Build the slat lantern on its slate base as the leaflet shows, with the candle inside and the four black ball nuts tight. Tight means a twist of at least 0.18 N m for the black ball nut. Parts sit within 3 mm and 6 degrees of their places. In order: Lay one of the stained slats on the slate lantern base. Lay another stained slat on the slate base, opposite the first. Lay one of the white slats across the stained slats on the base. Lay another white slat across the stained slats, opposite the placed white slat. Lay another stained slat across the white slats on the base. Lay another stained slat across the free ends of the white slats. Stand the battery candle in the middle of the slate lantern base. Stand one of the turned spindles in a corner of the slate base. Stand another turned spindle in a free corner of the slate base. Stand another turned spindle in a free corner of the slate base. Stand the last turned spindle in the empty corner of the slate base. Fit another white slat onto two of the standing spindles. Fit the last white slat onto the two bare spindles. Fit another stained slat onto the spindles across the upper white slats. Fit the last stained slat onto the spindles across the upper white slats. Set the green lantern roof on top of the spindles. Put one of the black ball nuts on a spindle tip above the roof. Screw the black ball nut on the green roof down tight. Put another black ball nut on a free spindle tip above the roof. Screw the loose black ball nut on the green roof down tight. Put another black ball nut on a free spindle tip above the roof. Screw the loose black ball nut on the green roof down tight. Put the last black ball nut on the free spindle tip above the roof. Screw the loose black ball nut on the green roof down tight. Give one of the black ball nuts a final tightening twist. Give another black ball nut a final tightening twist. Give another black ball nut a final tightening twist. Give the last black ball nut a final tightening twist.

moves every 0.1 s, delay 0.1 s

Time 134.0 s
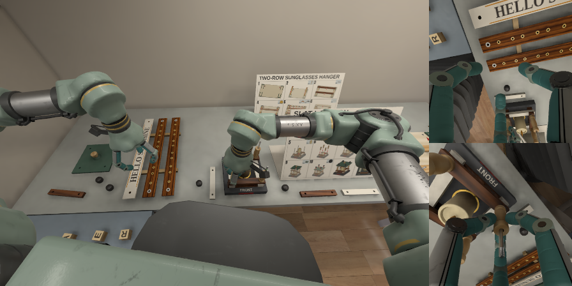C551 R519626314497600500405497470016t500484646i514509646m486508646e590564307 L441606319500600499464501593061t500538647i533481647m467481646e375547294 E508550

hold
R500498498t500509496i486493493m515493492
R500495498t500503499i495498498m505497498
R500483499500500498500t500499500i501500500m499500500
R500469499500500497500t500498500i502501500m499501500
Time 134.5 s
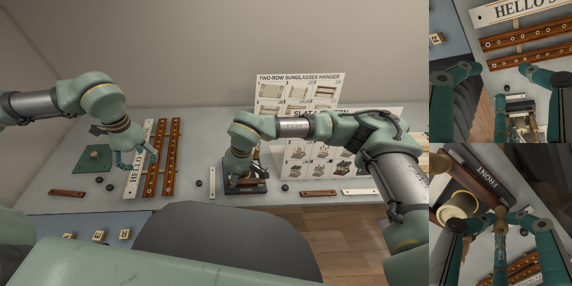C551 R519626314497600500405497470017t500483646i515509646m485508646e590563307 L441606319500600499464501593061t500538647i533481647m467481646e375547294 E508550

R500455499500500497500t500497500i503502500m498502500
R500448499t500496500i503502500m497502500
R501444499t500488500i511506500m489507500
R505445499500499500500t500480500i517510500m483510500
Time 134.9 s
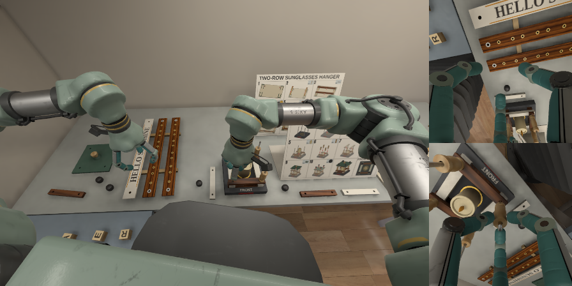C551 R519611314500600500405500470025t500479646i518511646m482510647e589551309 L441606319500600500464501593061t500538647i533481647m467481646e375547294 E508550

R524457498500494500500i516509500m484510500
R546472497500487500500t500489500
R566492495500482500500m495503500
R575506495500479500500
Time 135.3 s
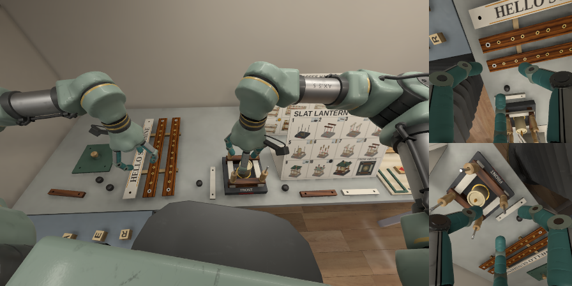C551 R528598314500600500408500461062t500461646i534520646m466520647e601542302 L441607319500600499464501593061t500538647i533481647m467481646e376547294 E508550

R578516494500479500500
R577520494500479500500
R575522494500479499500
R575524494500479499500
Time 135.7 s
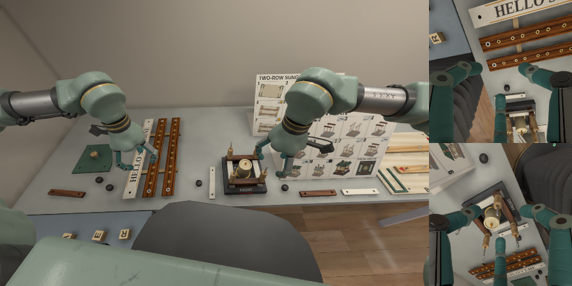C551 R554603312499600500420499439064t500460646i535520646m465520647e622544285 L441606319500600500464501593061t500538647i533481647m467481646e375547294 E508550

R575524494500479499500
R576524494500479500500
R575524495500479500500
R575524495500479500500
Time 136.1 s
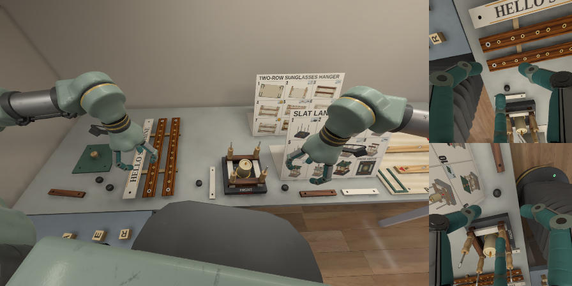C551 R580612311499600500438499421064t500460646i535520646m465520647e637547265 L441606319500600500464501593061t500538647i533481647m467481646e375547294 E508550

R575524495500479499500
R575524494500479499500
R575525494501479499500
R574525494501479500500
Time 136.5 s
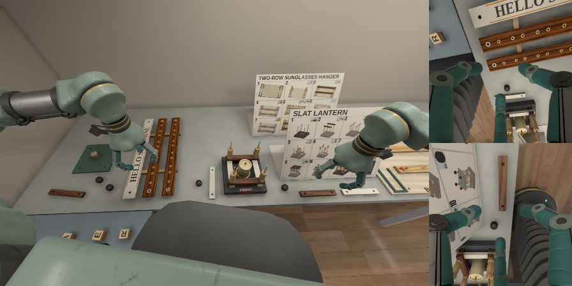C551 R603620310500600499457499410064t500460646i535520646m465520647e642549252 L441606319500600500464501593061t500538647i533481647m467481646e375547294 E508550

R574526495501479500500e506505478
R573527495500479499500e503505487
R569529495500480499500e502504493
R562530495500481499500
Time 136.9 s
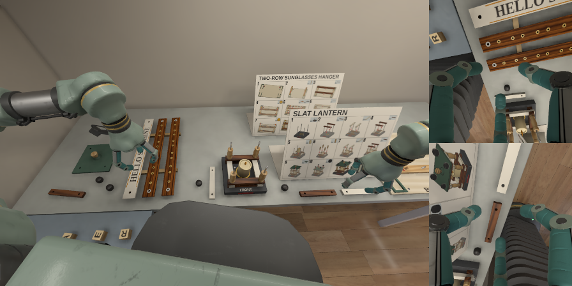C551 R632631308499600499484499401064t500460646i535520646m465520647e645552242 L441607319500600500464500593061t500538647i533481647m467481646e375547294 E508550

R547527496501485499500
R531523497501489499500
R515514498
hold
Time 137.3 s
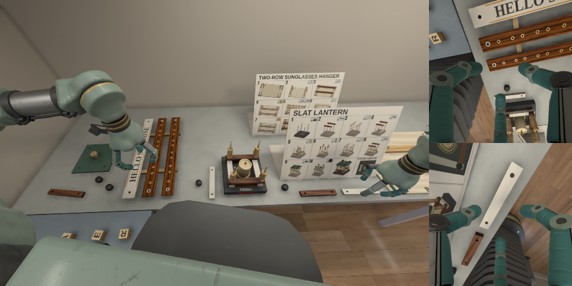C551 R648640307500600499501499400064t500460646i535520646m465520647e644554242 L440606319500600500464500593061t500538647i533481647m467481646e374547294 E508550

hold
hold
hold
hold
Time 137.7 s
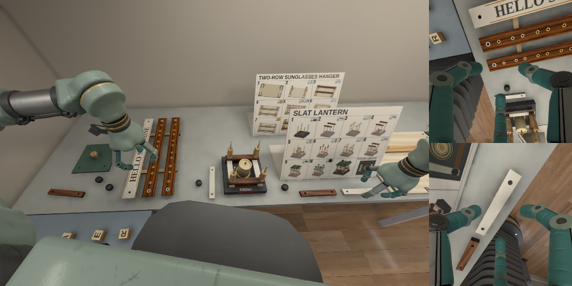C551 R649641307500600500502500400064t500460646i535520646m465520647e644554242 L441606319500600500464500593061t500538647i533481647m467481646e375547294 E508550

R499499500
R498499500
hold
hold
R499498499500499500500
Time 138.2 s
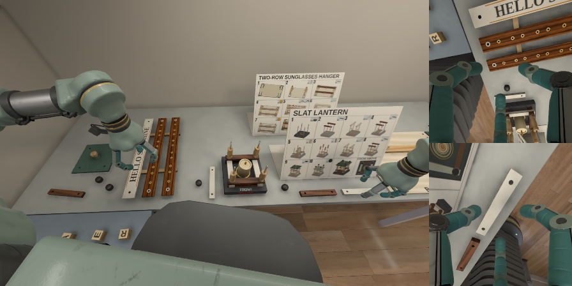C551 R649641307500600500502500400064t500460646i535520646m465520647e644554243 L441606319500600500464500593061t500538647i533481647m467481646e375547294 E508550

R499498499
hold
R499503500t500505500i496498500m504497500
R499512501
